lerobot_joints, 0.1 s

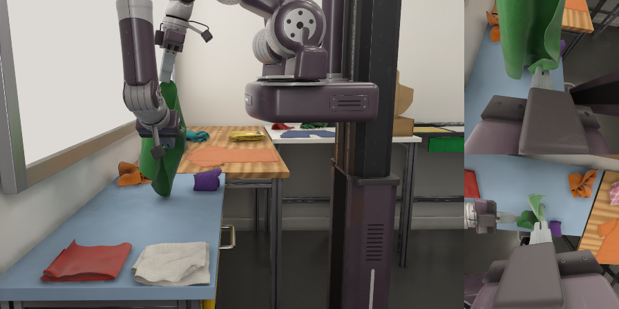R joints -26 -2 17 122 -13 31 19, 366 -69 1140, 24 -1 -97, 29 -96 8, 2. L joints 2 51 9 121 -97 -56 -2, 347 16 980, -9 -82 -56, -100 10 1, 2. Torso joints 808. Base. Camera 183 993 1136, 0 -98 -19, -100 0 -1
{"right_j1.pos": -25.9, "right_j2.pos": -1.6, "right_j3.pos": 16.8, "right_j4.pos": 122.4, "right_j5.pos": -12.6, "right_j6.pos": 30.5, "right_j7.pos": 18.9, "right_grip.pos": 2, "left_j1.pos": 2.0, "left_j2.pos": 51.5, "left_j3.pos": 9.3, "left_j4.pos": 121.3, "left_j5.pos": -96.5, "left_j6.pos": -55.7, "left_j7.pos": -1.8, "left_grip.pos": 2, "t1.pos": 808.4, "forward.pos": 0.0, "left.pos": 0.0, "turn_left.pos": 0.0}

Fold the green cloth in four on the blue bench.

{"right_j1.pos": -25.6, "right_j2.pos": -2.6, "right_j3.pos": 17.8, "right_j4.pos": 123.5, "right_j5.pos": -12.9, "right_j6.pos": 29.6, "right_j7.pos": 27.8, "right_grip.pos": 3, "left_j1.pos": 3.1, "left_j2.pos": 47.5, "left_j3.pos": 8.7, "left_j4.pos": 124.4, "left_j5.pos": -98.1, "left_j6.pos": -53.1, "left_j7.pos": 0.0, "left_grip.pos": 3, "t1.pos": 808.3, "forward.pos": 0.1, "left.pos": -0.1, "turn_left.pos": 0.0}
